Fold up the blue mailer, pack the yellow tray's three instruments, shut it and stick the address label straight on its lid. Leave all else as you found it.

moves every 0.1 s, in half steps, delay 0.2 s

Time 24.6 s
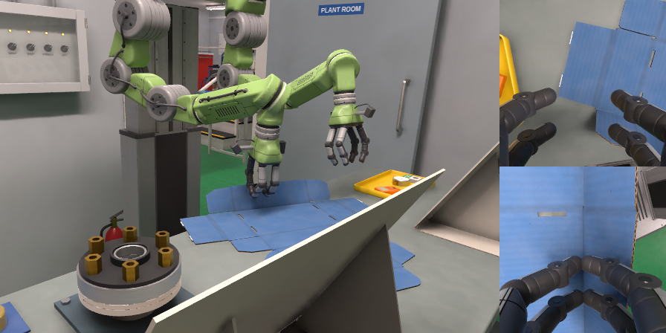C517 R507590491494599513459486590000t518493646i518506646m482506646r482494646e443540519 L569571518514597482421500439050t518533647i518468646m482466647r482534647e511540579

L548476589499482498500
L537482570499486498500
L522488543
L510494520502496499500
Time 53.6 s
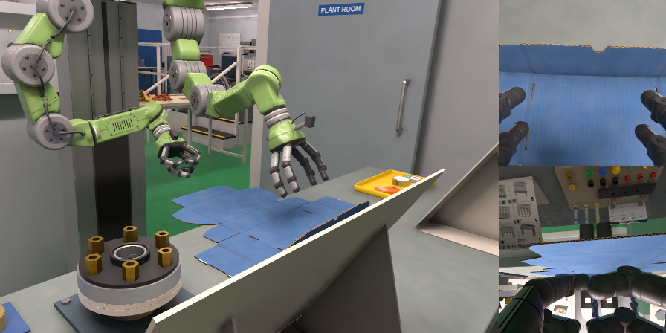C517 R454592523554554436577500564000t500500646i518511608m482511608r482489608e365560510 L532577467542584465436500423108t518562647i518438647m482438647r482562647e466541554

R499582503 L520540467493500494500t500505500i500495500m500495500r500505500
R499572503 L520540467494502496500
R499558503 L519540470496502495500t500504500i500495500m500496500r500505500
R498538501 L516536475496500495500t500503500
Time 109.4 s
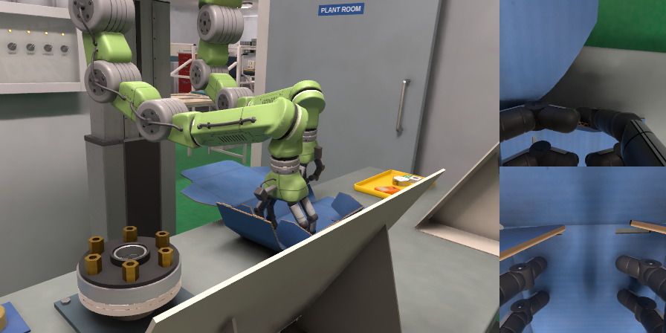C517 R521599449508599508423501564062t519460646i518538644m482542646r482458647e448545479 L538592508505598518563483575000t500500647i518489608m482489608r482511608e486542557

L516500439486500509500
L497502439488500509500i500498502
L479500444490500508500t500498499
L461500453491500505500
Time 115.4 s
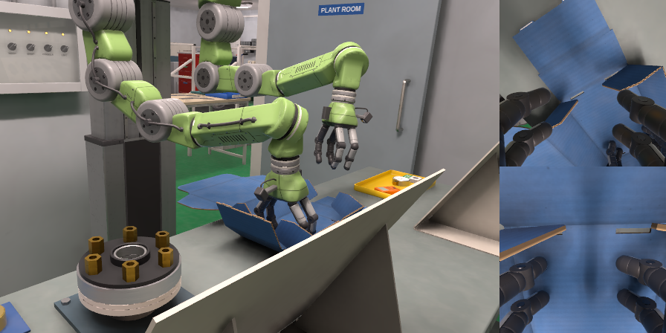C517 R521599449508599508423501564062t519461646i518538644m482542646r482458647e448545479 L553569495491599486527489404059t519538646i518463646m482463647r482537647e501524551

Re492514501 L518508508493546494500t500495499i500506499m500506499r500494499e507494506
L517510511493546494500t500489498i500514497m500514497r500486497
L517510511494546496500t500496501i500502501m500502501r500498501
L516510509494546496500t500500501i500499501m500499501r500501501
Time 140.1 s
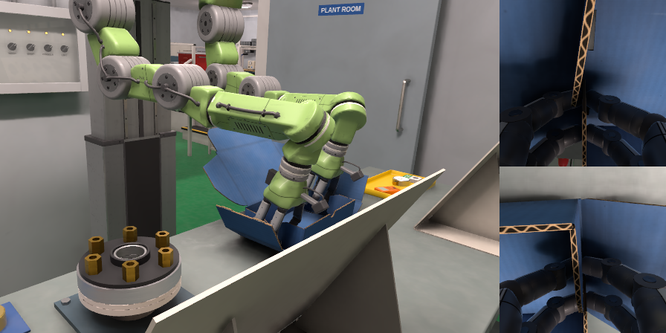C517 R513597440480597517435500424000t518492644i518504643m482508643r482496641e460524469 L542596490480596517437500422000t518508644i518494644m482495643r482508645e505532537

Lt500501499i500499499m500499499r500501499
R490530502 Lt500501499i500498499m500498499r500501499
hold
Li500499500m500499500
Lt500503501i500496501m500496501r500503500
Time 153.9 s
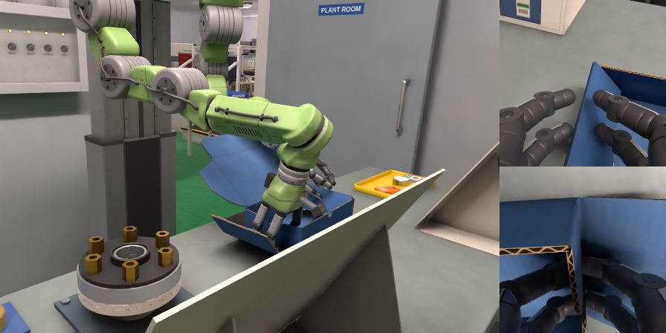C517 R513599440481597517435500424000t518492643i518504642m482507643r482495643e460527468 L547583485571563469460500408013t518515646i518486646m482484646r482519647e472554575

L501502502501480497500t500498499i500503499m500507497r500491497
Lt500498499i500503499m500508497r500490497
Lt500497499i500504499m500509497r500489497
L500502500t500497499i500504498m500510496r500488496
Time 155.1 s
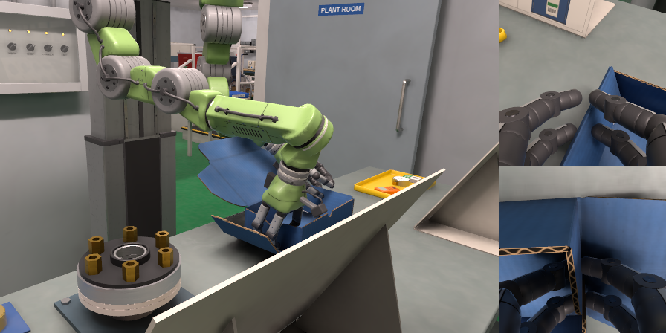C517 R513599440481597517435501424000t518492643i518504642m482507643r482495643e460527469 L547583486577561481476500403007t518513645i518490645m482487645r482517646e474554570

L497502499510536486500t500492497i500511495m500514494r500484494
L497504499507528489500t500489495i500515492m500520490r500477489
L497506499504516494500t500493496i500510494m500517492r500481491
L497510499503506497500t500501500i500501500m500507498r500491497
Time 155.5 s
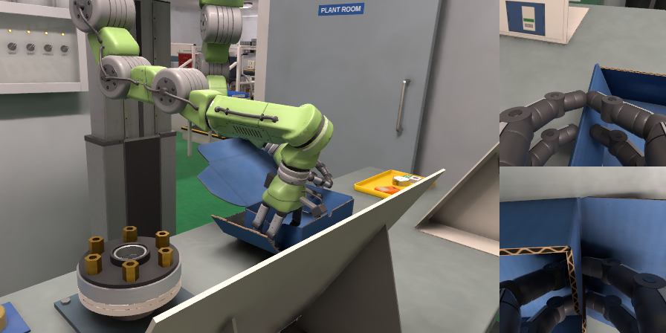C517 R513599440481597517435500424000t518492643i518504642m482507643r482495643e460527469 L547584485576556467454509411000t518508643i518496642m482490644r482515645e472555576

L498512501t500507502i500491503m500498501r500501500
L500516500
L500520500t500501500i500499500m500505498r500494498
L502518499t500488494i500516491m500519490r500478490
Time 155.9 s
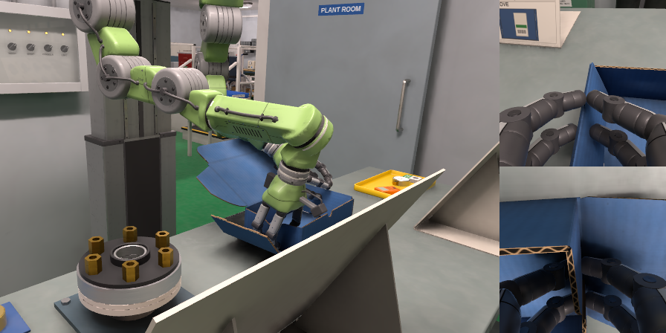C517 R513599440481597517435500424000t518492643i518504642m482507643r482495643e460526469 L546585485576555464451511414003t518512644i518493643m482488645r482516645e471555579

L500518500t500479490i500528484m500529483r500468483
L501520502m500529483r500468483
L501524502t500491496i500512494m500522489r500477489
L501526502503500501500t500498499i500503499m500513495r500487495
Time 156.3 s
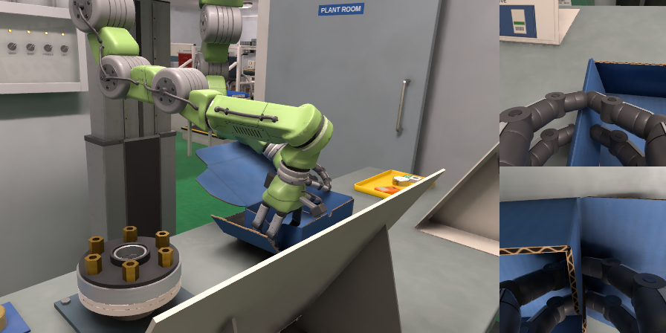C517 R513599440481597517435501424000t518491643i518504642m482507643r482495643e460526469 L546586485576554464451511414000t518508642i518498640m482489644r482514644e471555578

L501528502t500505501i500493503m500503499r500497499
Lt500508503i500489505m500499501r500501501
Lt500506502
Lt500494498i500502500m500514495r500488496
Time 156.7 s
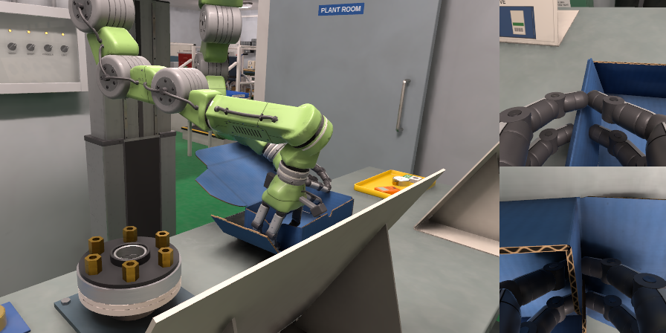C517 R513599440481597517435501424000t518491643i518504642m482507643r482495643e460526468 L546587484576553463450511414000t518511644i518497640m482487645r482514644e471556579

Lt500482491i500515492m500528485r500473487
Lt500479489i500521488m500533480r500468482
Lt500487493i500517492m500528484r500472485
Lt500495497i500508498m500519491r500481491
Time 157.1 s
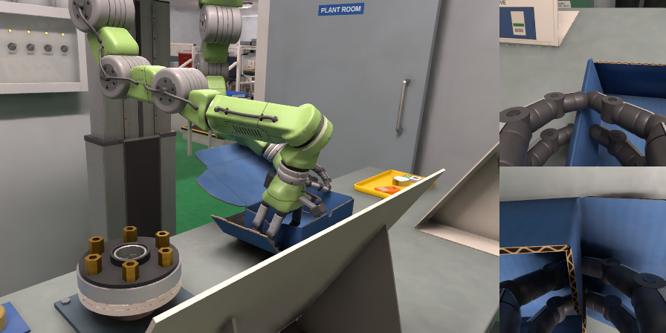C517 R513599440481597517435500424000t518491643i518504642m482507643r482495643e460526468 L547587484576553463451511414000t518508642i518497639m482489645r482513645e471556579

Lt500501500i500498502m500509496r500491496
Lt500508503i500489506m500499500r500501500
Lt500508502i500488506m500499500r500502500
Lt500505502i500490506m500502500r500499500
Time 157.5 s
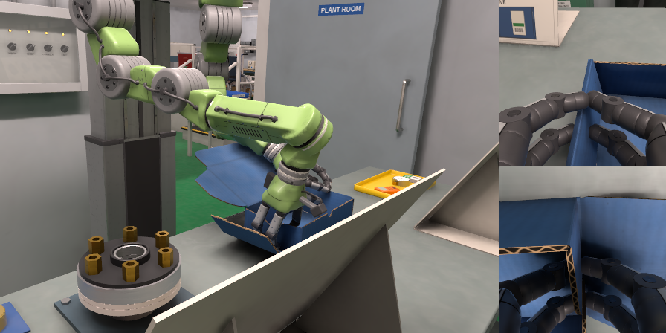C517 R513599440481597517435500424000t518491643i518504642m482507643r482495643e460527468 L547587484576553463451511414000t518510643i518498639m482489645r482513645e471556579

Lt500491496i500504500m500517493r500484494
Lt500479490i500517491m500530483r500471485
Lt500479489i500520489m500533480r500469482
Lt500487493i500515492m500528484r500473485
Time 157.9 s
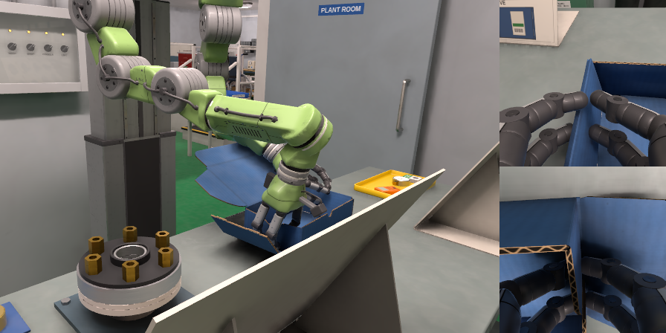C517 R513599440481597517435501424000t518491643i518504642m482507643r482495643e460526468 L547587484576553463451511414000t518510643i518497639m482488645r482513644e471556578

L497524503t500495498i500506499m500518491r500482492
Lt500502500i500497503m500509496r500492497
Lt500509503i500488507m500499501r500501501
Li500487507m500499501r500502501
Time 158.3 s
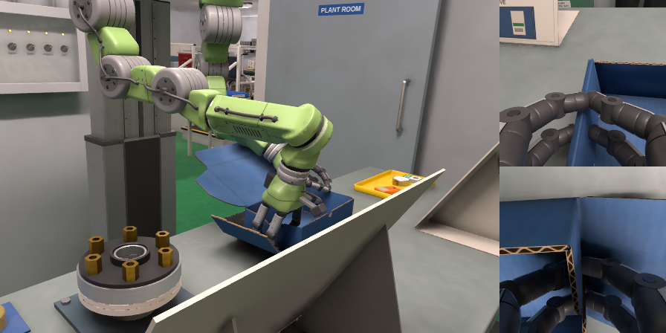C517 R513599440481597517435500424000t518491643i518504642m482507643r482495643e460527468 L547587484576553463451511414000t518509643i518498638m482489644r482512644e471556578

Lt500505502
Lt500491497i500503500m500516493r500486494
L500532506t500480490i500516492m500530483r500473485
L500536506t500478489i500521489m500533480r500469482
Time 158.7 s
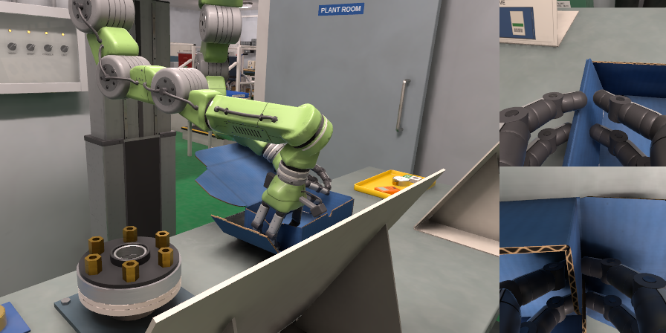C517 R513599440481597517435501424000t518491643i518504642m482507643r482495643e460526468 L546587484576553463450511414005t518516645i518496640m482486646r482515645e471556578

L498540505t500485492i500517491m500530482r500472484
L498544505t500493496i500508497m500521489r500481491
L498548505t500499499i500500502m500512495r500490496
L498552505t500506502i500490506m500503499r500500501
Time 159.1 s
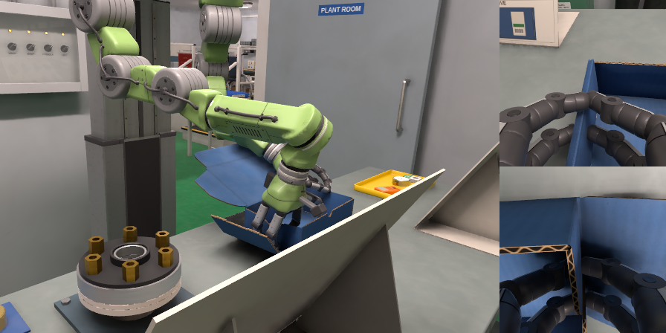C517 R513599440481597517435500424000t518491643i518504642m482507643r482495643e460526468 L547587484577552463451511414000t518508642i518498638m482490644r482510643e471556579

Lt500509503i500487508m500499501r500504502
hold
Lt500497499i500495505m500510496r500495498
Lt500484493i500509498m500525487r500479489
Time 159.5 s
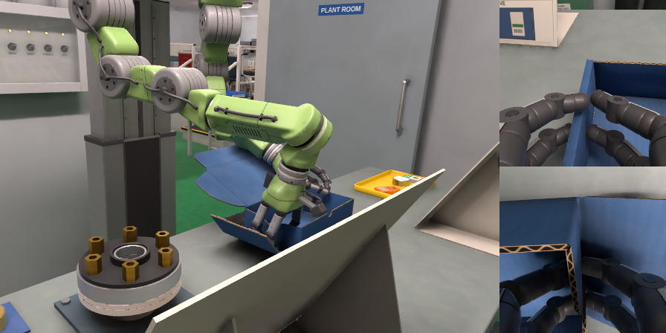C517 R512599440481597517435500424000t518491643i518504642m482507643r482495643e460526468 L547588484577551462451511414002t518516645i518498637m482486646r482512645e471556578

Lt500477489i500518492m500534480r500470482
Lt500484491m500531481r500473484
Lt500492496i500508499m500522488r500482491
Lt500499500i500500504m500513495r500491497
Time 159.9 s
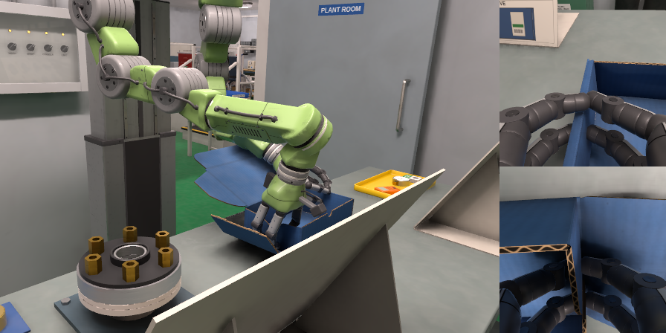C517 R512599440481597517435500424000t518491643i518504642m482507643r482495643e460526468 L547588484577551462451511414000t518508642i518499636m482489645r482510643e471556578

Lt500506503i500491508m500503499r500501501
Lt500508503i500487509m500499500r500504502
Lt500506502r500504501
Lt500495498i500497505m500512495r500493497
Lt500483493i500510498m500526487r500478489
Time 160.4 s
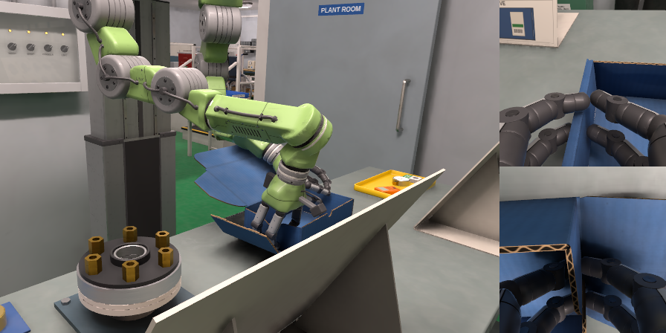C517 R512599440481597517435500424000t518491643i518504642m482507643r482495643e460526468 L547588484577551462451511414002t518515645i518498637m482486646r482512645e471556579

Lt500477489i500519492m500534480r500471483
Lt500483491
Lt500491495i500509498m500523488r500481490
Lt500498499i500501503m500514494r500490496
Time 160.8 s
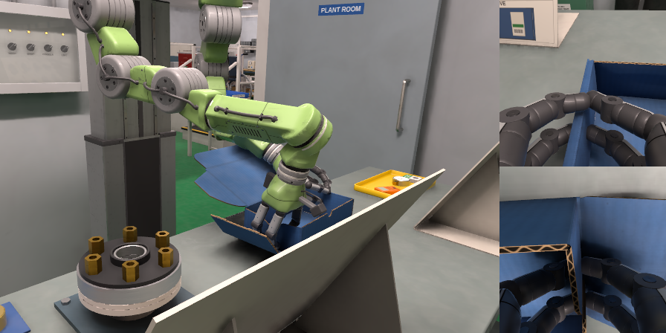C517 R512599440481597517435500424000t518491643i518504642m482507643r482495643e460526468 L547588484577551462451511414000t518508643i518499637m482489645r482510643e471556579

Lt500505501i500492507m500504498r500499500
Lt500508502i500487508m500499500r500505502
Lt500506502
Lt500497499i500496505m500510496r500495498
Lt500484493i500509498m500525488r500479489
L499546509t500484493i500511498m500525487r500479489
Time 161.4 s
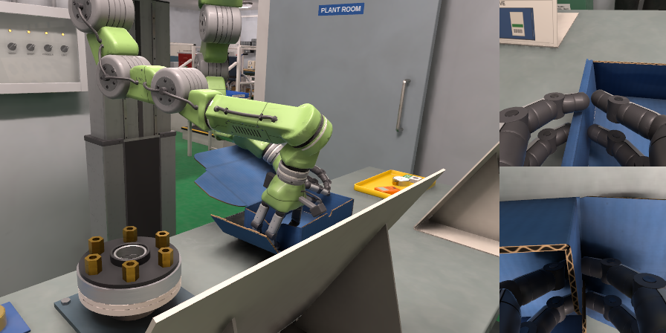C517 R512599440481597517435500424000t518491643i518504642m482507643r482495643e460526468 L547588484577551462451511414002t518516645i518497637m482486646r482513645e471556579

L499540509t500484492i500516494m500530482r500475485
L499536509t500490495i500509498m500523487r500481490
L499532509t500497499i500501503m500514494r500490496
L499530509t500504501i500492506m500504498r500499500
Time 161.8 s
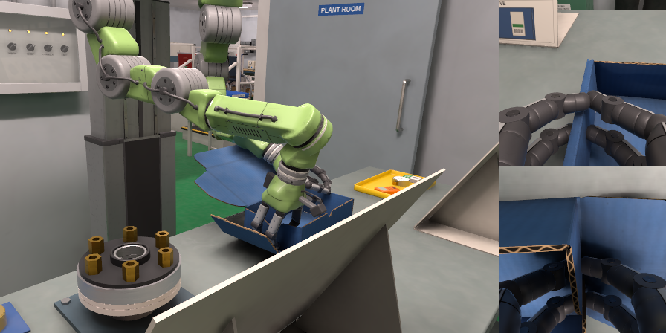C517 R512599440481597517435500424000t518491643i518504642m482507643r482495643e460526468 L547588484577552462451511414000t518509643i518499637m482489645r482510643e471556579

Lt500507502i500487508m500499500r500504501
Lr500503501
Lt500499500i500491506m500505498r500498499
Lt500487495i500504501m500519491r500483493
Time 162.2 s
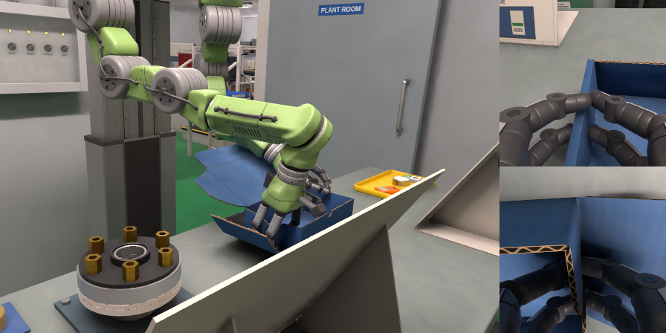C517 R512599440481597517435501424000t518491643i518504642m482507643r482495643e460527468 L547588484577552463450511414000t518513644i518499637m482488645r482512644e470556579

Lt500478489i500515493m500531482r500471484
Lt500481490i500516492m500531481r500471483
Lt500488494i500510497m500524487r500478489
Lt500494497i500501502m500514493r500489495
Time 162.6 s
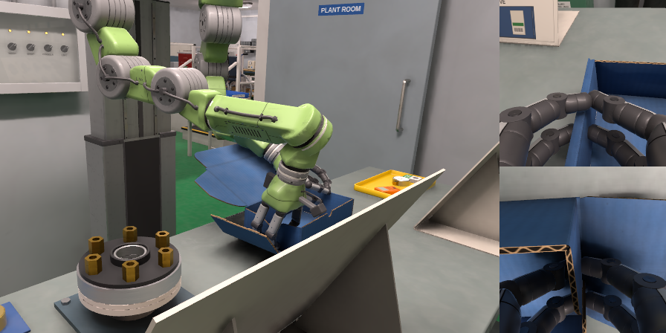C517 R512599440481597517435500424000t518491643i518504642m482507643r482495643e460527468 L547588484577552463451511414000t518510643i518500637m482490644r482511644e470556579

Lt500488494i500509498m500523488r500480490
Lt500482490i500516492m500530481r500473484
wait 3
L498536507t500482490i500517492
L498542505
L498548505
L498554507
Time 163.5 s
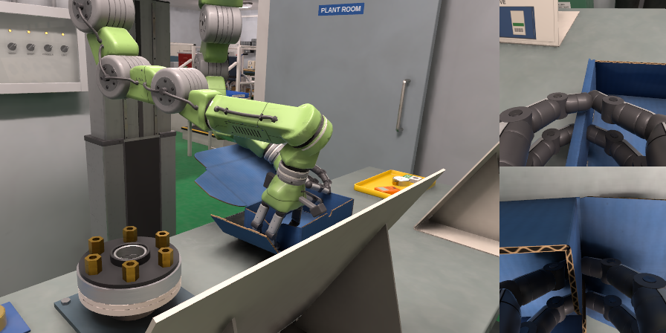C517 R512599440481597517435500424000t518491643i518504642m482507643r482495643e460527468 L547588484577552463451511414000t518510643i518500637m482490644r482510643e470556579

L498560507
L498564507
Li500517493
R505504496500500500500 L505504496501500502500r500474485
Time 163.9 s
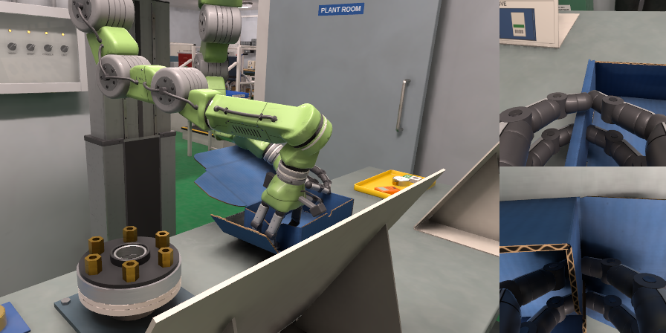C517 R512599440481597517435500424000t518491643i518504642m482507643r482495643e460526468 L547588484577551462451510414000t518510643i518500637m482490644r482509643e470556579

hold
hold
Lt500483490i500516491
Li500515491
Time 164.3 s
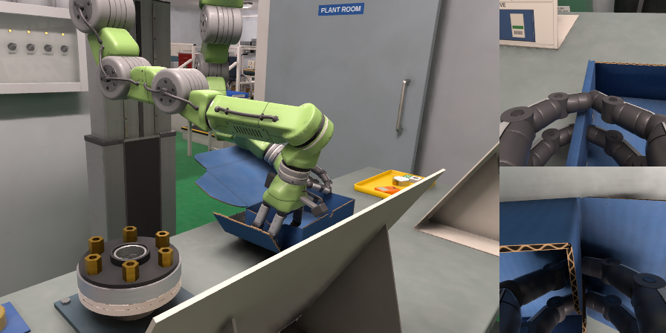C517 R513598439481597516435500424000t518491644i518504642m482507643r482495643e460527468 L548588484577550461450510414000t518510643i518501638m482490644r482509643e470557579

Lt500488493i500510495m500524486r500479489
Lt500494497i500501500m500515492r500488494
Lt500501500i500492504m500506497r500497499
R491512505501500504500 L495526504505500502500t500507502i500484507m500498500r500505502
R488522509504500505500 L493558509509498507500m500499500
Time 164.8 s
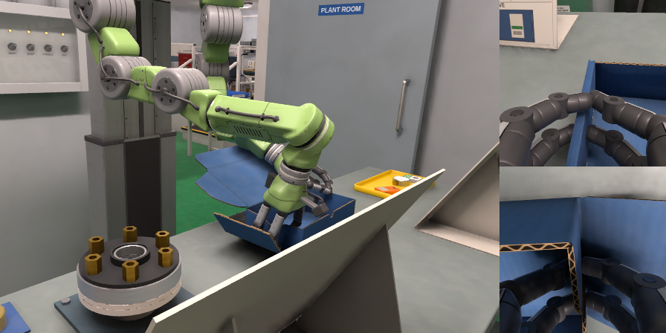C517 R513598439481597516435500424000t518491644i518504642m482507643r482495643e460526468 L548587483577551461450510414000t518511644i518501638m482490645r482510643e470557579

R486526509504500505500 L494570513511498511500t500504501i500486507
R488526509 L496572517t500490496i500501502m500516493r500488494
Lt500479490i500514495m500530484r500474485
Lt500478489i500518493m500534480r500472483
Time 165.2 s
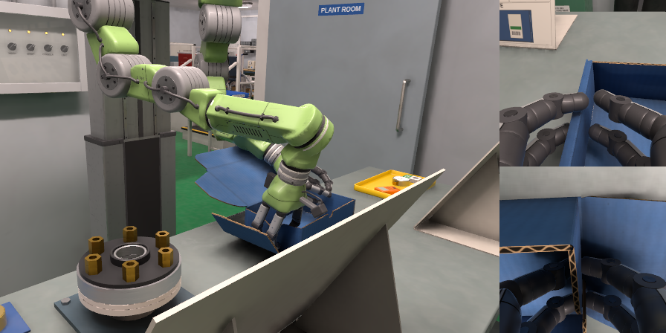C517 R512599440481597517435500424000t518491643i518504642m482507643r482495643e461526468 L547588483577551462450511414004t518517645i518497637m482485645r482514645e471556578

Lt500487494i500513497m500528485r500479489
Lt500494498i500505502m500519492r500487495
Lt500501501i500496506m500509497r500497500
Lt500507503i500487509m500499500r500506503
hold
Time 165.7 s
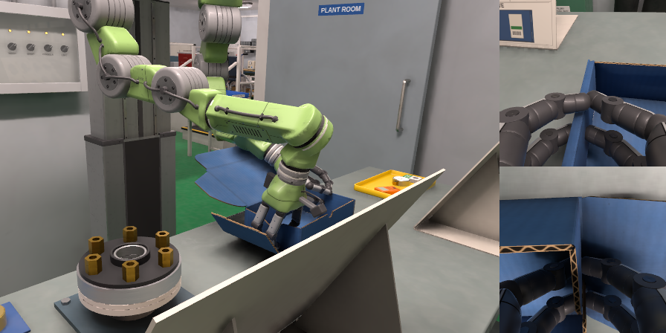C517 R512599440481597517435500424000t518492643i518504642m482507643r482495643e460526468 L548588483578550462451511414000t518509643i518499636m482488645r482509643e471557578

Lt500502501i500491508m500504499r500502501
Lt500489495i500504502m500519491r500485493
Lt500479489i500516494m500532482r500472484
Lt500480489i500518493m500533480r500473484
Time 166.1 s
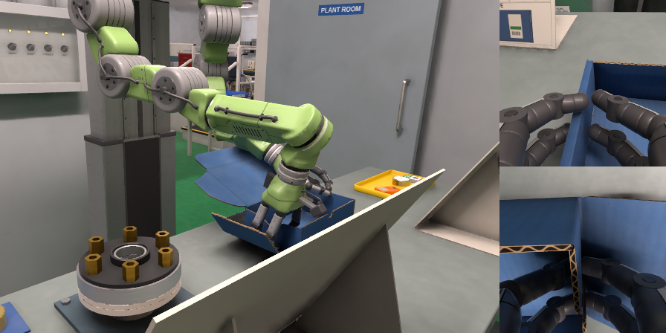C517 R512599440481597517435500424000t518491643i518504642m482507643r482495643e460526468 L547588483578550462450511414001t518514645i518498637m482486645r482512645e471557578

Lt500487493i500513497m500527485r500479488
Lt500492496i500507501m500520490r500486493
L493568515512498510500t500484491i500517494m500531481r500475485
L493562515514498510500t500483491i500518494
L493558515515498507500
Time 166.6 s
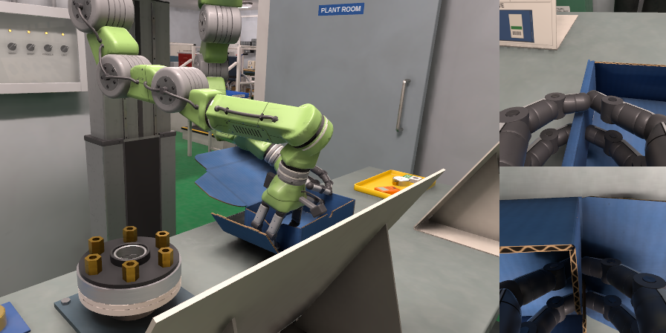C517 R512599440481597517435500424000t518492643i518504642m482507643r482495643e460526468 L548588483578550462451511414000t518509643i518499636m482489645r482509643e471557578

L492556514
Li500518493
hold
R503502497500500500500 L503502497500500500500
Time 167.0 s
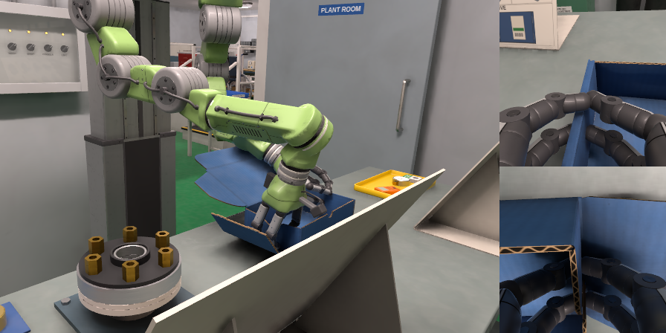C517 R512599440481597517435500424000t518492643i518504642m482507643r482495643e460526468 L548588483578550463451514414000t518509643i518499637m482489645r482509643e471557577

Li500517493
Lt500484490
Li500516491
Lt500484490
Lt500489494i500509496m500524487r500481490
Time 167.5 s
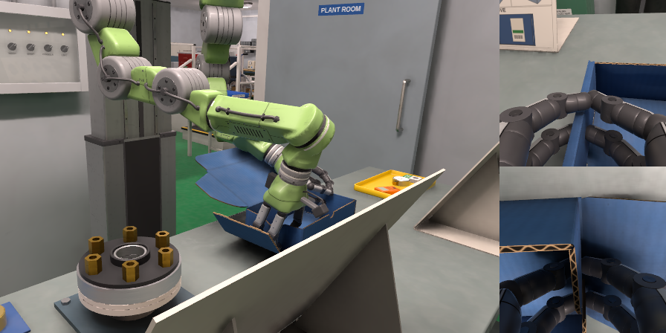C517 R513598439481597517435500424000t518491644i518504643m482507643r482495643e460526468 L548588482579549463451513414000t518509644i518500638m482490645r482509643e471557578

Lt500496497i500501501m500515492r500490495
L497504503t500503501i500491506m500506498r500499500
R495508504501500502500 L495516508508500504500t500507502i500485507m500499500r500506502
R492514507501498504500 L489532517517498506500i500485507r500505502
R491518510504498505500e504514499 L490538519517498506500t500497499i500494504m500509496r500495498e502498495
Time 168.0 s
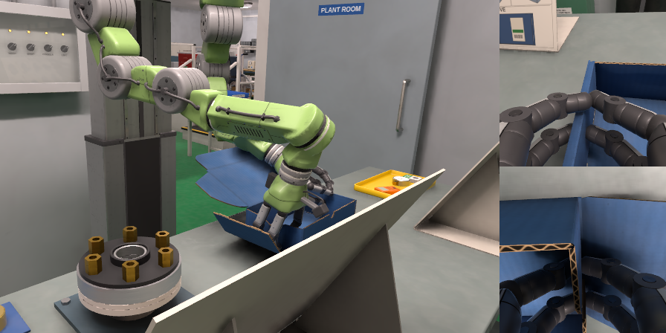C517 R513598439481597517435500424000t518491644i518504643m482507643r482495643e460526468 L548588483579550463451514414000t518512644i518500638m482488645r482510644e471557578

R489524511e498522501 L494538517511498507500t500484493i500509497m500524488r500479490
R490526508e494520502 Lt500477488i500519489m500534479r500468481
R490526508501500504500e497514503 Lt500484491i500517491m500532480r500471483
Re497512503 Lt500492496i500508498m500523488r500479490
